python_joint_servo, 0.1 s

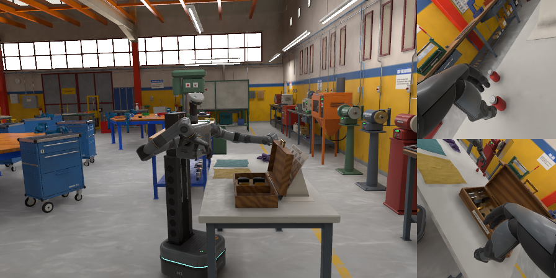R joints -35 69 65 127 118 -91 -30, 342 -419 1047, 1 1 -100, 65 76 1, 60, tips 17 9 124, 27 85 125, 6 85 125, -13 40 67. L joints 28 67 -28 99 55 -55 26, 656 371 877, 8 0 -100, -99 10 -8, 44, tips 16 -17 123, 26 -78 125, 6 -78 124, -13 -40 67. Torso joints 581. Base. Camera 1220 -2008 1429, -46 88 -15, 89 46 -3
right.servo_j([-0.617, 1.200, 1.143, 2.224, 2.051, -1.585, -0.516])
right.gripper.move(0.060)
right.move_thumb(0.017, 0.009, 0.124)
right.move_index(0.027, 0.085, 0.125)
right.move_middle(0.006, 0.085, 0.125)
right.move_ring(-0.013, 0.040, 0.067)
left.servo_j([0.490, 1.173, -0.487, 1.722, 0.954, -0.953, 0.449])
left.gripper.move(0.044)
left.move_thumb(0.016, -0.017, 0.123)
left.move_index(0.026, -0.078, 0.125)
left.move_middle(0.006, -0.078, 0.124)
left.move_ring(-0.013, -0.040, 0.067)
torso.move(0.581)
base.move(0.000, 0.000, 0.000)

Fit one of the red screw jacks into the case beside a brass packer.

right.gripper.move(0.059)
right.move_index(0.027, 0.084, 0.125)
left.servo_j([0.478, 1.149, -0.502, 1.698, 0.940, -0.930, 0.443])
left.gripper.move(0.045)
left.move_thumb(0.017, -0.016, 0.123)
left.move_index(0.027, -0.078, 0.125)
left.move_middle(0.006, -0.078, 0.125)
